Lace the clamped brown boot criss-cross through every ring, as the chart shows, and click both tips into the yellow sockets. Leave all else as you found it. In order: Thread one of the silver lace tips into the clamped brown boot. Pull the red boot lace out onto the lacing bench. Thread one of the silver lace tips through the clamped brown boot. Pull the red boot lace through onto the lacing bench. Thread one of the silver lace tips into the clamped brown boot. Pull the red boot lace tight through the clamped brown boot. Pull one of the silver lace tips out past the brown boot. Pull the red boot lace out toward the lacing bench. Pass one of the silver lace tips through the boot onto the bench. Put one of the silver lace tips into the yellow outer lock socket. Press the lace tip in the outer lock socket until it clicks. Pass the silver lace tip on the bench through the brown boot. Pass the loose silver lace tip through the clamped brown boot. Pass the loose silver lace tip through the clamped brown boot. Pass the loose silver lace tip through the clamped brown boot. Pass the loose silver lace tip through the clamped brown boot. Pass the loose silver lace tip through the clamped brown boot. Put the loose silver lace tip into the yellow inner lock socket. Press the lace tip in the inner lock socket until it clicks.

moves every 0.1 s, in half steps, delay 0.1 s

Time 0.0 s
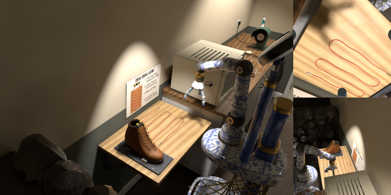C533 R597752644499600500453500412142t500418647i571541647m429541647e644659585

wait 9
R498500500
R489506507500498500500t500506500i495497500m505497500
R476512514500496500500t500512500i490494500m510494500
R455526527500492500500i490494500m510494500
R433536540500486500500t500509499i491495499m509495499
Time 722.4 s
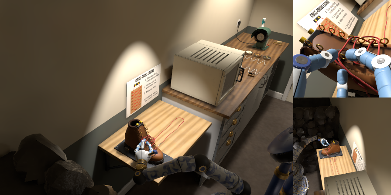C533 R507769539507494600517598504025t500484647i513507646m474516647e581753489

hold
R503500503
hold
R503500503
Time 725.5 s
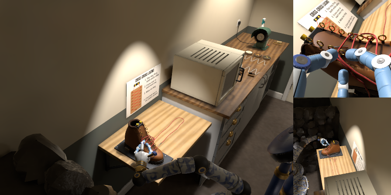C533 R506770537507495600517598504026t500484647i513507646m474517647e580754488

hold
Rt500510498i505504500m503498500
Rt500518490m503498500
Rt500520488i506504500
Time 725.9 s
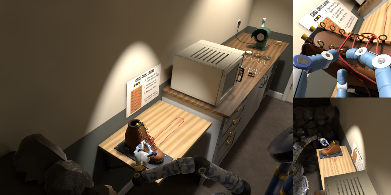C533 R506770537507494600517598504023t500489646i515509646m475515647e580754488

Rt500519486i507504500
Rt500517484
Rt500515483
Rt500513484
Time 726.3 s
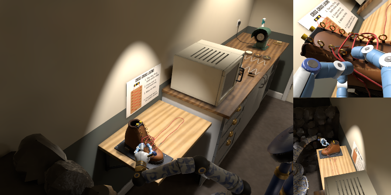C533 R506770537507494600517598504028t500513628i522513646m477514646e580754488

Rt500511482
Rt500508490
Rt500504493
Rt500501496
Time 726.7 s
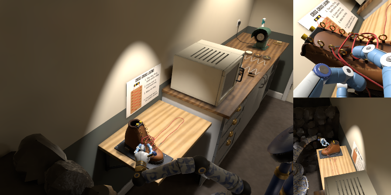C533 R506770537507494600517598504037t500526610i523514646m477514646e580754488

Rt500500497
Rt500500497
Rt500500497i495497501m505497501
Rt500500497
Rt500500497i495497501m505497501
Rt500500496i495497501m505497501
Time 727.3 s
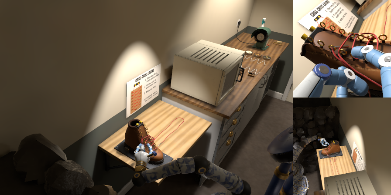C533 R506770537507494600517598504034t500527604i520512647m480512647e580754488

Rt500500496i495497501m505497501
Ri495497501m505497501
Rt500501499i494496500m506496500
Ri493496498m507495498
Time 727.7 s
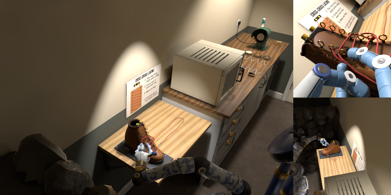C533 R506770537507494600517598504026t500527600i515509648m485509649e580754488

Rt500501501i493496498m507496498
Rt500500501
Rt500500502
hold
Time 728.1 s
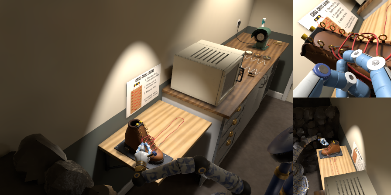C533 R506770537507494600517598504015t500528600i508505647m492505647e580754488

Rt500500499
Rt500500498
R500500500499498506500
R498500500500496516500
R496502501499494533500
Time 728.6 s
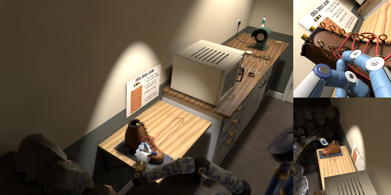C533 R506770537507495600516599504014t500528600i507504647m492504647e580754488

R494504501497492550500t500500501
R494504501497490564500
R492504502494490573500t500500502
R492506502493490578500
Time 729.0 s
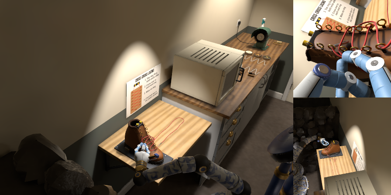C533 R505771537503498600482598503014t500528600i507504647m492504647e581753488

R492506502493490578500t500500498
R492504502491490578500t500499498
R492504502490492578500t500499498e511486514
R493504504488492579500t500499499e510488516
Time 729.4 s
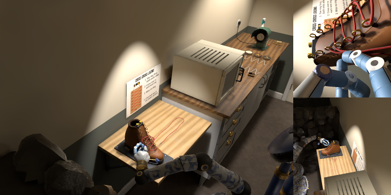C533 R503772537496503600433574495014t500528600i507504647m492504647e583750489

R493506504487494577500
R492506502488494573500
R492506502488496564500t500501501
R495502503491496549500
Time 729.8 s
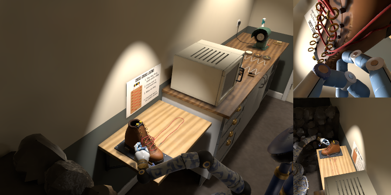C533 R501774538489508599405528487014t500527599i507504647m492504647e585748491

R497500507493498532500t500501502
R498500511496498517500
R499500515t500499499
R501498512t500499498
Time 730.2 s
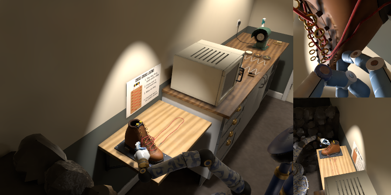C533 R500774539485509598401501484014t500528601i507504647m492504647e586746492

hold
Rt500500499
R500500500
Rt500500501
R504502501498500500500
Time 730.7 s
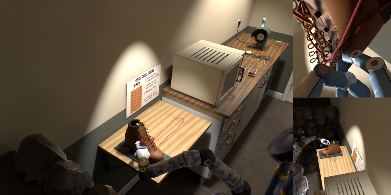C533 R500774541484510598401501484014t500527598i507504647m492504647e587746493

R506502501t500501502
R506500501t500501502
hold
Rt500499499
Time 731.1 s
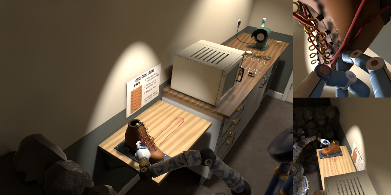C533 R501774541484510598401500484014t500528601i507504647m492504647e587745493

Rt500499498
Rt500499498
hold
R500500502
R503500503
Rt500501501
R503498503
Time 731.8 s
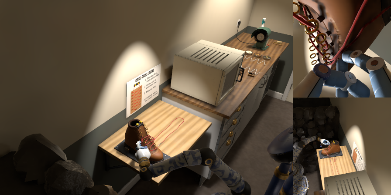C533 R501774541484510598401500484014t500527599i507504647m492504647e588745493

Rt500501502
R503500503
Rt500499499
R503500503t500499498
Rt500499498i500498500
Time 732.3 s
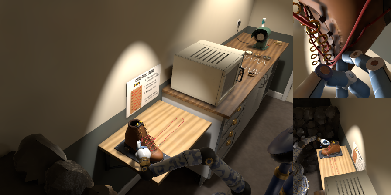C533 R502774541484510598401500484014t500528600i507505647m492504647e588745494

R500500500
Ri500496499
Ri500496499
Rt500501501
Rt500501502i500496499
Rt500501502
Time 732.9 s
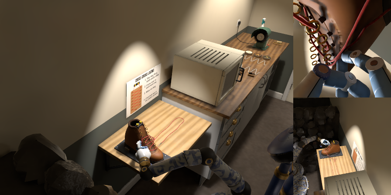C533 R502774541484510598401500484014t500528599i507504647m492504647e588745494

Ri500497499
R499498494t500499498
R494496485t500499498i500498499
R492494481493496497500t500499498i500501500
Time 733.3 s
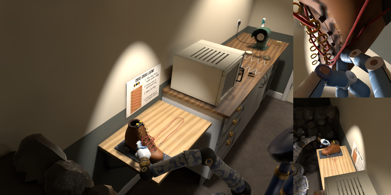C533 R501774541485510598401500484013t500528600i507502646m492504647e588745493

R494494485485494495500
R501490494473490490500i500502501
R501490496463484484500t500500501
R502488500455478482500
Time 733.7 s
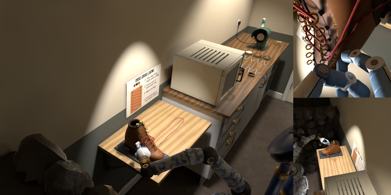C533 R500773538480524595402503479013t500527598i508503646m493504647e590743494

R501488498450474481500t500501502i499501500
R501488498453472482500t500501502
R501488498458474487500
R500492500470480493500t500499499
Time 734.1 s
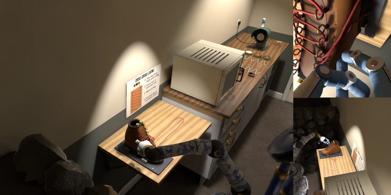C533 R500772536469556577409506460014t500528601i508504647m493504647e599736499

R500496500481486496500t500499498
R500498500491492498500t500499498
hold
hold
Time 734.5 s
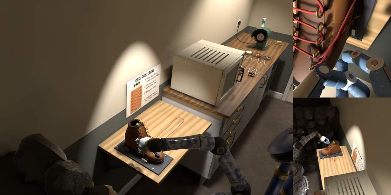C533 R500771536465566567413503451014t500527599i507504647m493504647e603734503

Ri504503500m496502500
Rt500501501
Rt500501502
Rt500501502
hold
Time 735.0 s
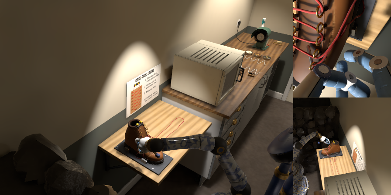C533 R500771536465566567413503451019t500528600i511506647m489506647e603734503

Rt500499499
Rt500499498
Rt500499498
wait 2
R500502500499498494500t500500501
R498506500501496485500
R495514503502494475500t500501502
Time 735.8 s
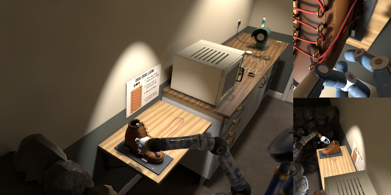C533 R500772536466567566413505450020t500527599i511507647m489506647e602734503

R491520506502490465500t500501502
R492526508501488459500
R491526506501488461500t500500499
R493518504501490471500t500499498
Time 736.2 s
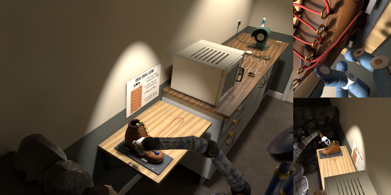C533 R499776537479573565421527444020t500528601i511507647m489506647e594741504

R496512501500494482500t500499498
R500504502500498492500
hold
R500498500
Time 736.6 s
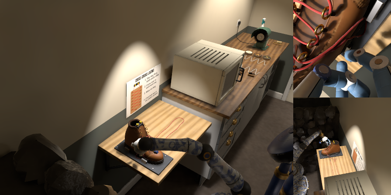C533 R498779538485575565427536441020t500527599i511507647m489506647e587747503

R500500498500500500500t500500501
R500500500t500501502i502501500m498501500
hold
hold
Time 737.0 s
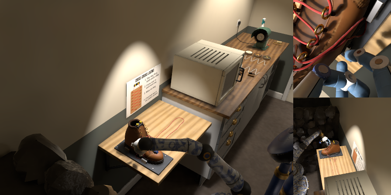C533 R498779538485575565427536441021t500528600i512507647m488507647e587747503

Rt500500498
Rt500499498
Rt500499498
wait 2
Rt500500501
hold
Rt500501502
Rt500501502
Rt500501503
R500500500
R498510500500500498500
